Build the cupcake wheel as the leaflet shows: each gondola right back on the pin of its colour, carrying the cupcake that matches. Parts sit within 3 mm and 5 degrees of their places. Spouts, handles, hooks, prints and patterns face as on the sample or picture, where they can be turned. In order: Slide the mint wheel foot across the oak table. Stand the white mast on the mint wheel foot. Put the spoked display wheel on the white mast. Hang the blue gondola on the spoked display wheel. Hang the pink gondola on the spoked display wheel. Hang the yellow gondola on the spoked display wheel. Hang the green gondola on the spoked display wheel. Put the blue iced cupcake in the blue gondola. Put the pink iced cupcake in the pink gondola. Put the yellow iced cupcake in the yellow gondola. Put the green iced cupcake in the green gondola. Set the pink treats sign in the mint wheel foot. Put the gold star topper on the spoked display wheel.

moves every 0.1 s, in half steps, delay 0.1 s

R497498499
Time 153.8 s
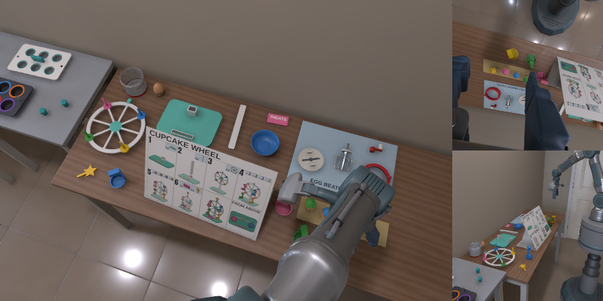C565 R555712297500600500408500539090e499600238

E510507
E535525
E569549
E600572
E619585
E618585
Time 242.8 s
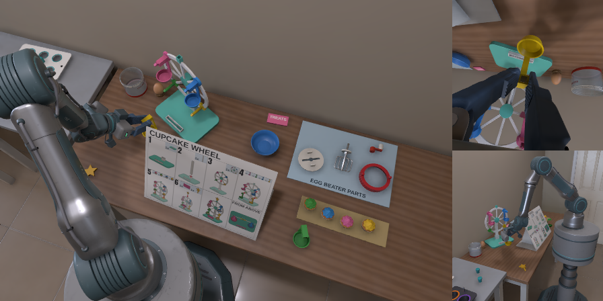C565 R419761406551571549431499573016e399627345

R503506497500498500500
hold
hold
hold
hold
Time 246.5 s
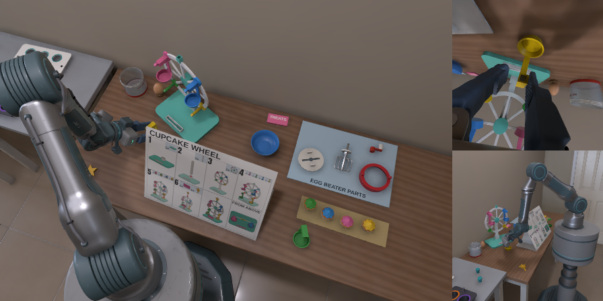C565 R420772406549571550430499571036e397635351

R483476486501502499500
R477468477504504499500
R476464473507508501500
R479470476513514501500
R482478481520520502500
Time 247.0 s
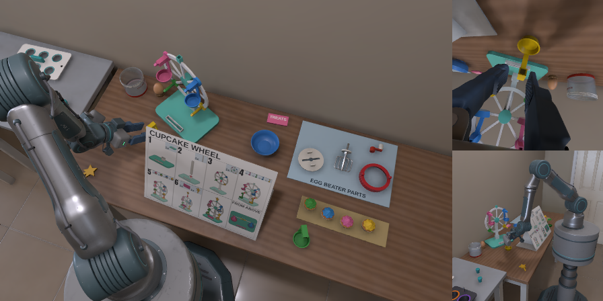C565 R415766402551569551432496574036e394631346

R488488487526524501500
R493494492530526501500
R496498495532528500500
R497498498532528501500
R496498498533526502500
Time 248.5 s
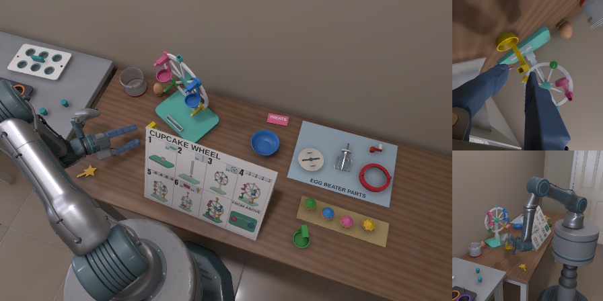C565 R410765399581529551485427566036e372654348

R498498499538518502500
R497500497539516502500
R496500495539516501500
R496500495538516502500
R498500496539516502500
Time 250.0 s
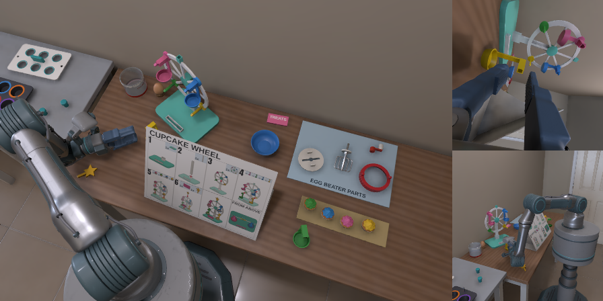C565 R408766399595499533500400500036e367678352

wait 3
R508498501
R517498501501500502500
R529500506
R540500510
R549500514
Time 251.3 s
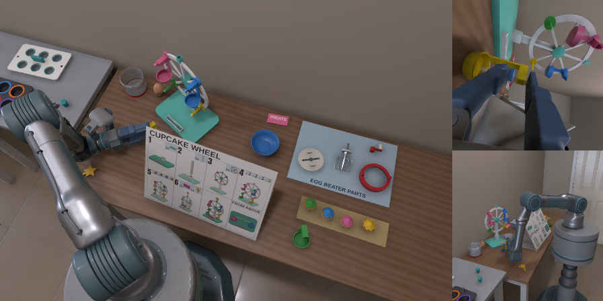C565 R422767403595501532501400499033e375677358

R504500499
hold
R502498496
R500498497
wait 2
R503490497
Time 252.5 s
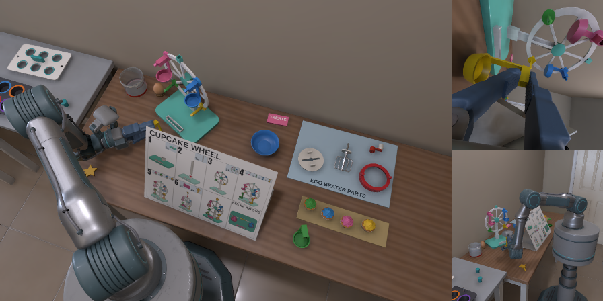C565 R428763403595501533501400499015e379672360

R600474485503502497500
R592486487503502497500
R566496493503500497500
R540500497
R519500497502500499500
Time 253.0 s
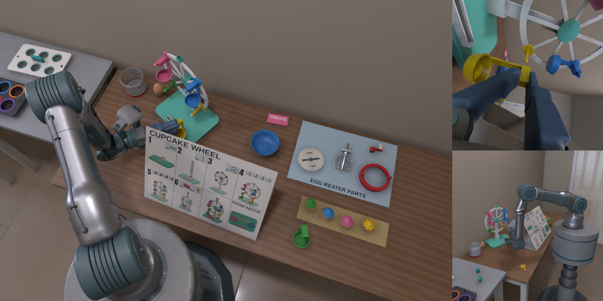C565 R450758400595498532499400497015e394667365

R510498496
hold
hold
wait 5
R503498500
R505496503
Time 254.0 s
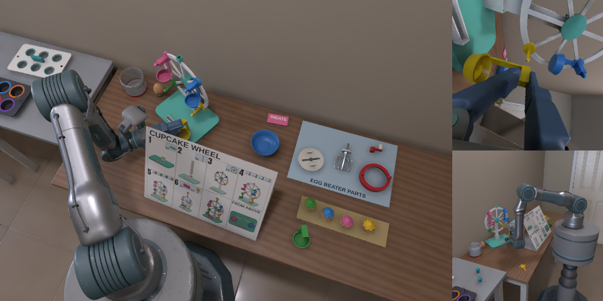C565 R453759400595497532498400496015e396667366

R511496506498502501500
R515494511
R519496515500502503500
R523496520
R528496526
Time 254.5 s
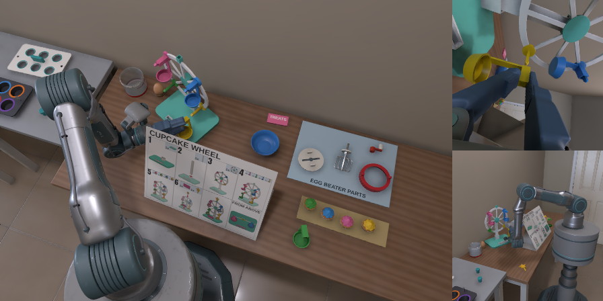C565 R455758403595498531499400497015e398667367

R534496529
R537498532
R535496530
R529496523
R522496515
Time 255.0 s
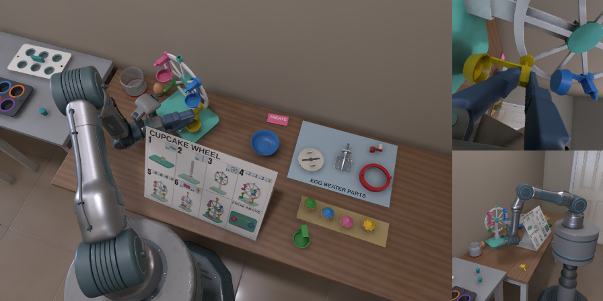C565 R463758410595499531500400497015e406667370

R514498509
R507498505
R503498500
hold
hold
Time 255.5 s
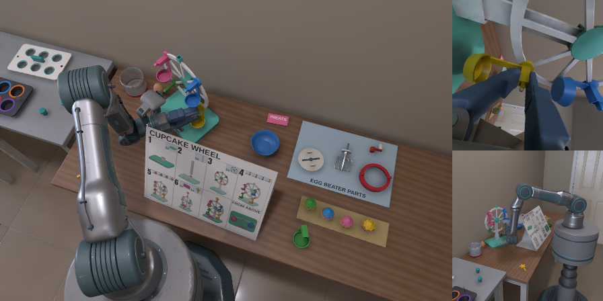C565 R467758413595499531500400497015e409668370

hold
hold
R501498499
R501500499500500500517
hold
R500498497
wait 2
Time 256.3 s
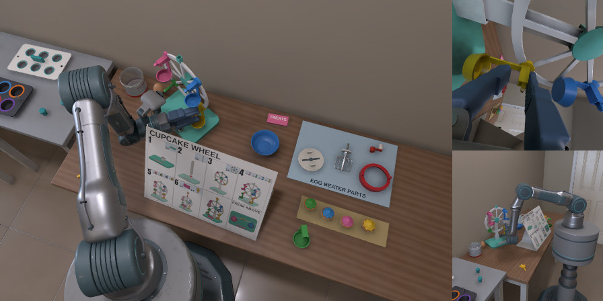C565 R467758413595499531500400497032e409668371

hold
hold
hold
R500496497
R497496497
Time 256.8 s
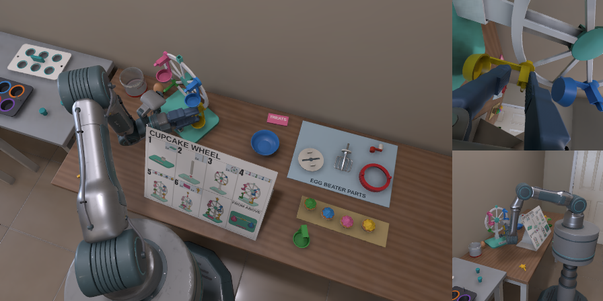C565 R467758413595499531500400497032e409668371

R488494492
R477492489
R459486481
R448478474
R442458466499498499500
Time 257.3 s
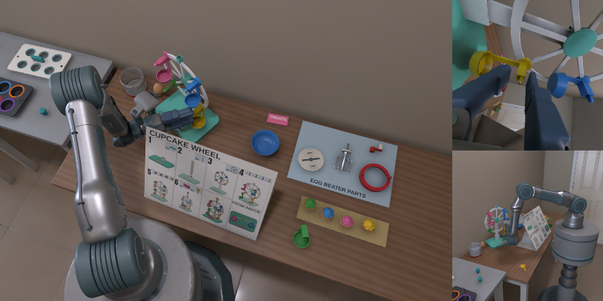C565 R460757411595499531500400497032e405667369

R447440461497498497506
R455418457497496497500
R462406459495496497500
R469394463495496497500
R476390471493496495500
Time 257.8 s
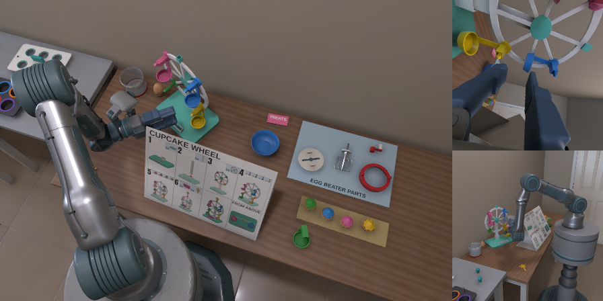C565 R448739402594498535498400500038e395651360

R484388480494494492500
R494386489493492491500
R507386499491490492500
R519388508490490493500
R532392517489490491500
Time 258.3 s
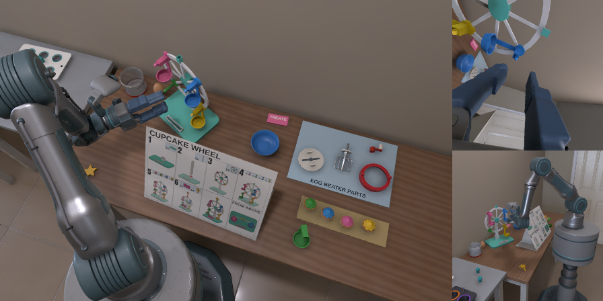C565 R446711399591496542492401507038e398627345

R541398525488488489500
R553406529488486489500
R564412533488486489500
R573420533487484489500
R581428535484482488500
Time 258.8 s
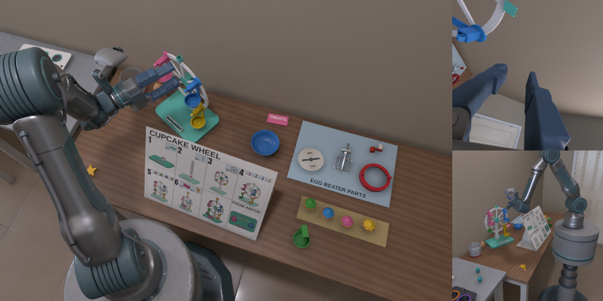C565 R458687406585493552482403517038e413610331

R588438531485482488500
R593448529483482488500
R599458522481480486500
R605464515482478486500
R607476504480478486500
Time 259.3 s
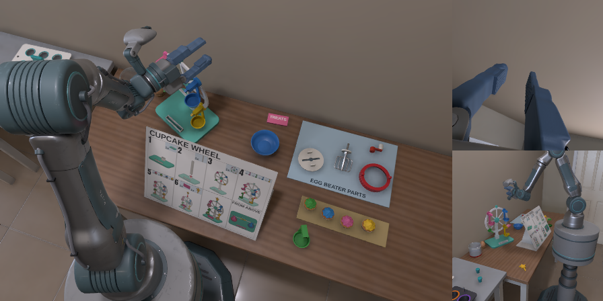C565 R481674414575493566467410527038e430601319

R607488496479478485500
R605500485478478485500
R603510474479476485500
R596522458478476486500
R587532449477478485500
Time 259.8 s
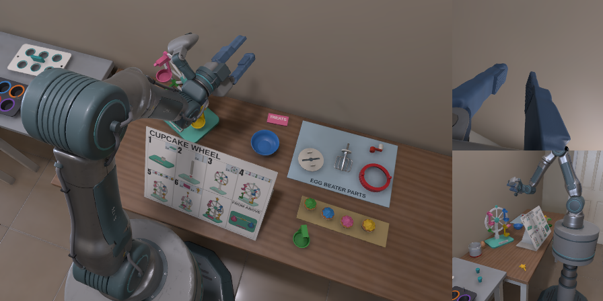C565 R508673411560497580449421535038e445599310

R577538441478478486500
R569544435479478484500
R561550426480478485500
R554556422481480486500
R545560419481480486500
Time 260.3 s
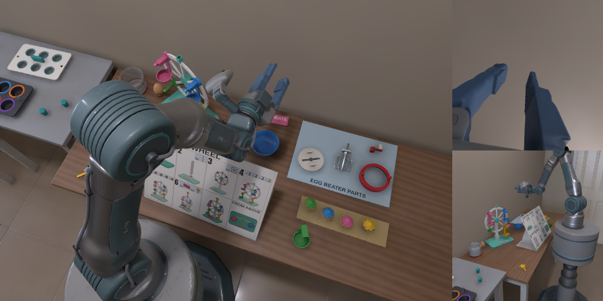C565 R527684395544505590433436537038e460600304

R539560418481482487500
R533562416482482487500
R528564413482482488500
R523566413482482487500
R518566412482484487500
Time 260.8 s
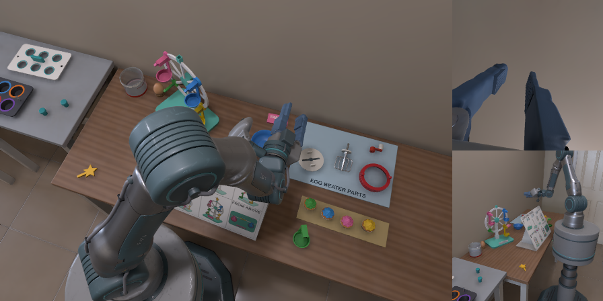C565 R537701374530516594420450534038e477605297

R515568412483484489500
R512566410484484488500
R510568410485484487500
R507568410484484487500
R505568411484484489500
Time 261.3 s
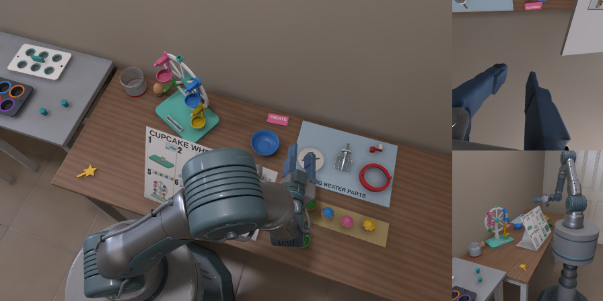C565 R541718351519526595411464528038e493613286

R504568410483484490500
R502570410484484489500
R499570410482484487500
R500570410483484488500
R498570410482484488500
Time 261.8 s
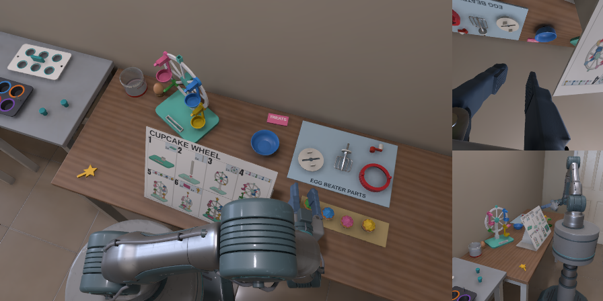C565 R542737328509538592404477518038e504622272

R500570409481484488500
R503570410482482487500
R508570412480480486500
R513568414479480486500
R519558425480482484500
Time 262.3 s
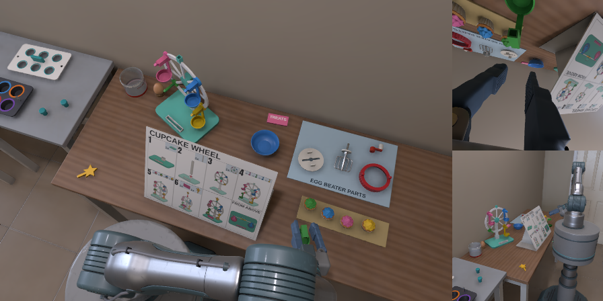C565 R544755306499551586401490505038e511633258

R521548440481484487500
R519530461486488490500
R514516478490492494500
R506504490494496496500
R502500496
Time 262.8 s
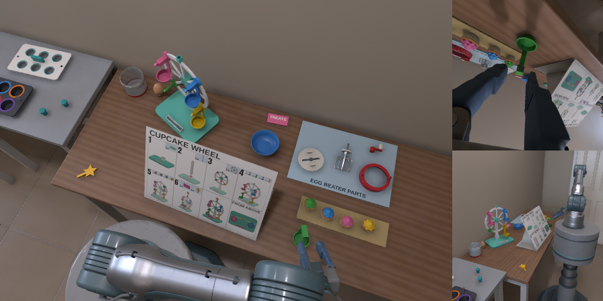C565 R549764294495561579400498495038e514639253

R500498498
hold
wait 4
R496498500
R494498500
hold
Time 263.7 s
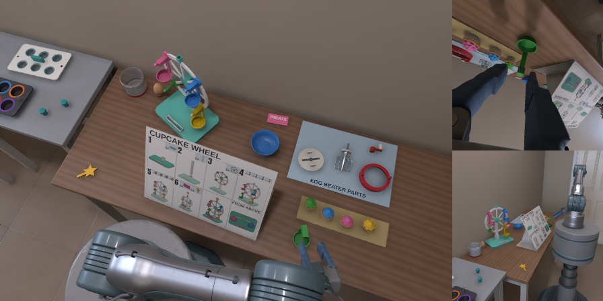C565 R549764294495562578400499494038e514639253

hold
hold
R498498506
R497502512498500498500
R499508522
R498514530498500498500
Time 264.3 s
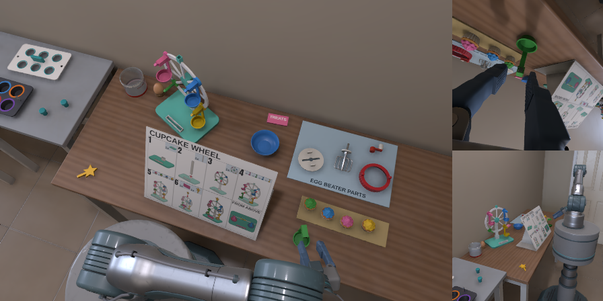C565 R549765295495562578400499495038e514639254

R498520536
R496524536
R496520530
R499514522
R499508512
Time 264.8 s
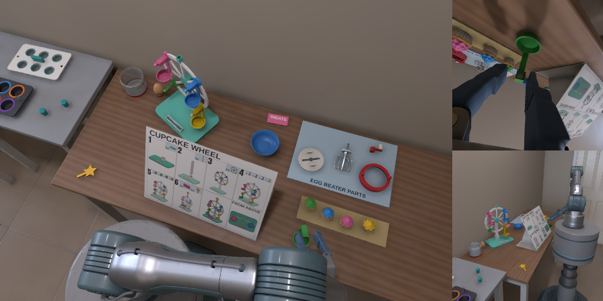C565 R549770303495563578400500494038e517642259

R502504506
R500500502
hold
hold
R498498498500500498462
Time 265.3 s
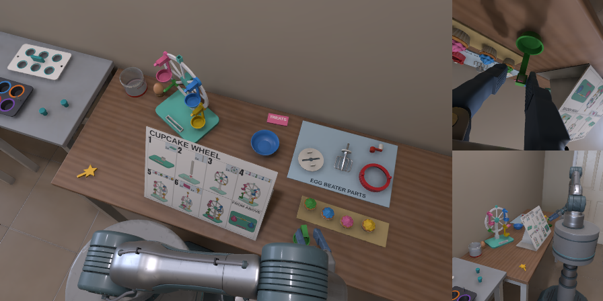C565 R549772305496563578400500494038e518643260

hold
hold
R498496500
hold
hold
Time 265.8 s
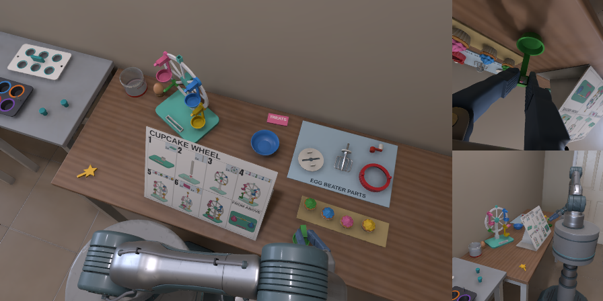C565 R549772305496563578400501494016e518643260

hold
hold
R498492500
R498482504498500500500
R499468518496500500500
R498456536492500499500
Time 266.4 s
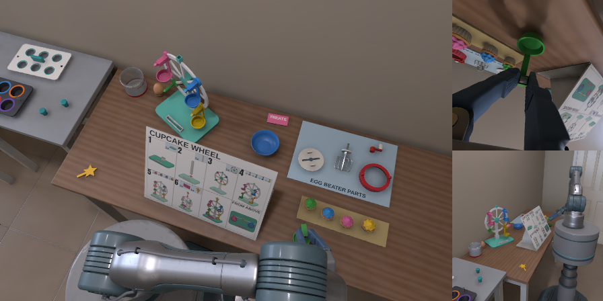C565 R549770306496564577400500495016e517642261

R498444556488498499500
R498436570484500497500
R499430578482502497500
R496428582482506497500
R495428584482512497500
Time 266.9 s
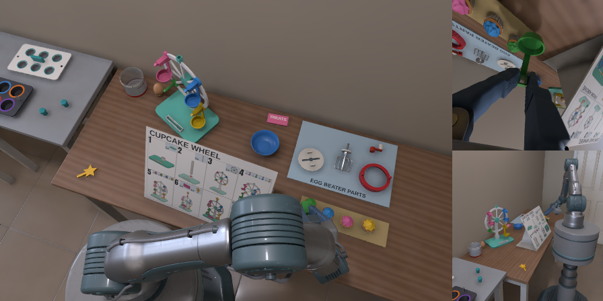C565 R549755322498573568400501496016e508627274

R490430584482516495500
R484430582482522494500
R476430580484526494500
R467432579488528495500
R459436578489530495500
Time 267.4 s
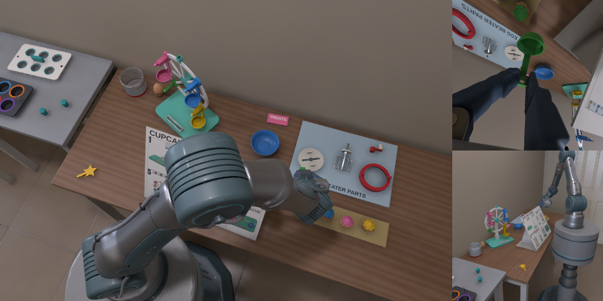C565 R546738343513582556401506513016e487610290

R448442574493532495500
R436446570495532495500
R426452565499530496500
R420456564501526497500
R413462559503524497500
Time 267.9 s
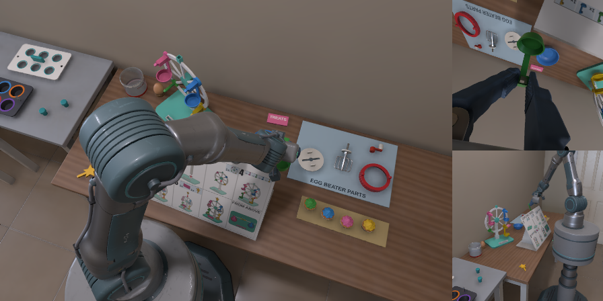C565 R531725362530584546409511540016e464599296

R410466555505522496500
R404472549505518497500
R400478547508514498500
R397484546508512498500
R396488545510508496500
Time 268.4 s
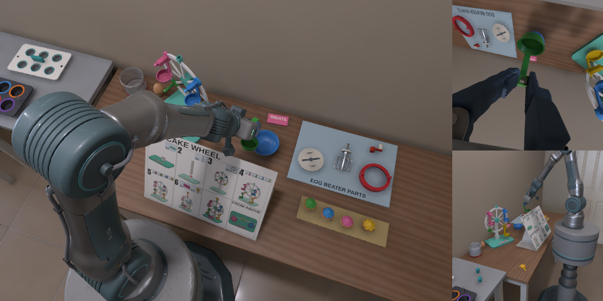C565 R508718375540581543418512555016e447595297

R393492541511506498500
R394492540512504499500
R394498537510502500500
R395502538509500499500
R394506537507498500500
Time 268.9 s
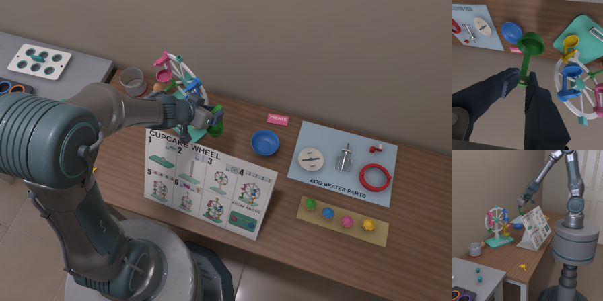C565 R482717386545576548421509560016e438594298

R394510537507498500500
R395516536507496500500
R395522536507496500500
R396528537507496500500
R400532539506498498500
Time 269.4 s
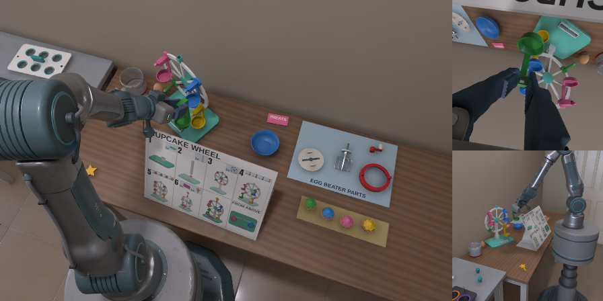C565 R455721396545572553420506560016e429596307

R407540541508498497500
R413548544508500497500
R420556546509502499500
R430562550507504500500
R442570554507506500500
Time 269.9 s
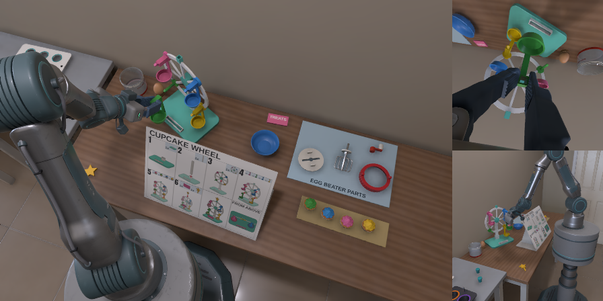C565 R432733408547567557421504561016e416606325

R455576558509508498500
R470580560509510498500
R484582561509510498500
R499574555508510501500
R507564547508508501500
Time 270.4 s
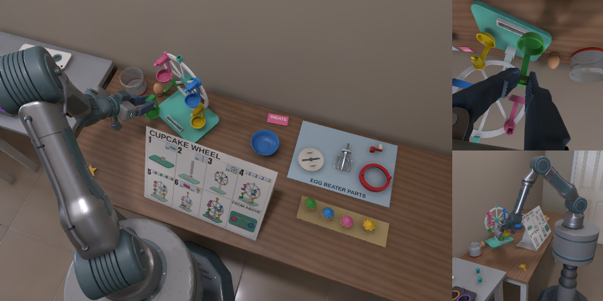C565 R423754423553563557427501568016e403626346

R508542533506506500500
R507524519503504500500
R504508507
R504504501
hold
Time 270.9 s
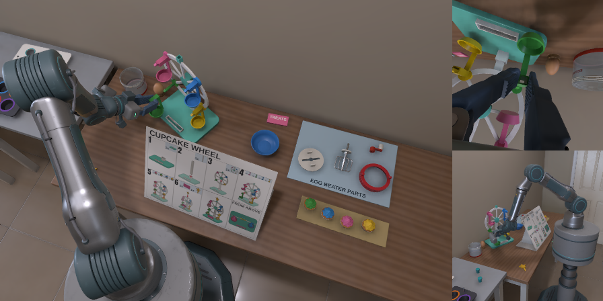C565 R424762430556561556430499571016e401637355

hold
hold
R501496499500502500500
hold
hold
hold
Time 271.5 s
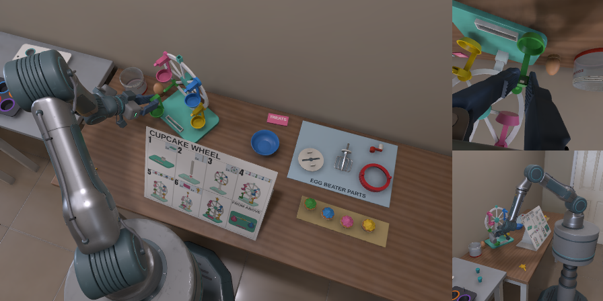C565 R424763430556561556430499572016e401638355

hold
hold
R501498496
R504498496
R504496496
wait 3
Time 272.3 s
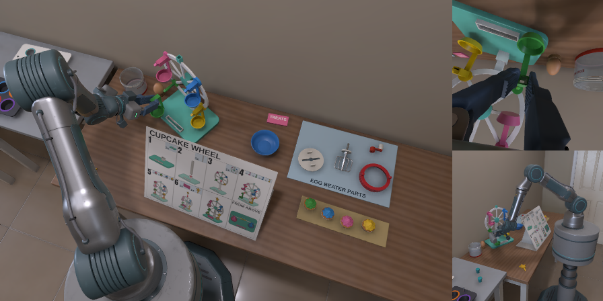C565 R425762430556561556430499572016e402638355

R501496499
R506494500503498500500
R510490501506498500500
R511488503506498500500
R511490506
R513492507503500500500
R517494511
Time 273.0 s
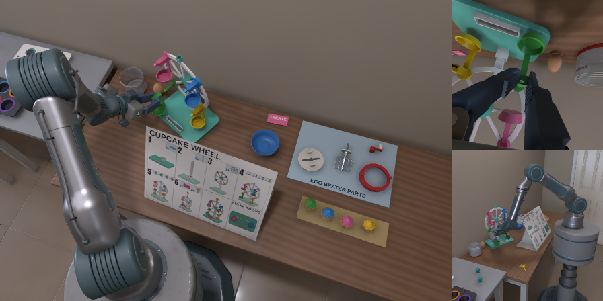C565 R427761431555560558429497571016e403637355

R523496517
R530496524
R533496530
R535494530
R533494530
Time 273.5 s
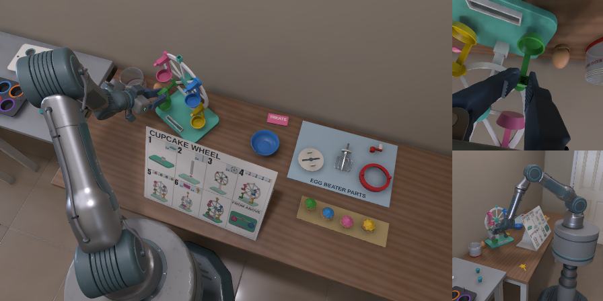C565 R433761437556559558429496571016e407638357

R525494523
R518496516
R511496508
R508498503
hold
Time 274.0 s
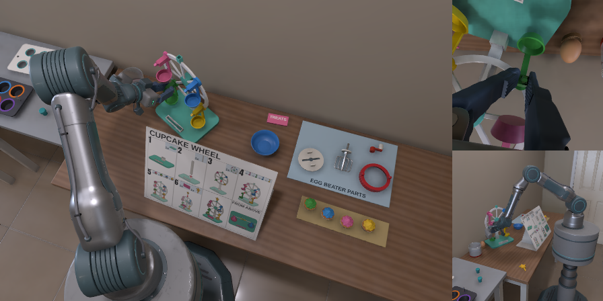C565 R438760442555559558429496571016e412639359

hold
hold
R501496499
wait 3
R500500497
R500504497500498500520
hold
R501498499
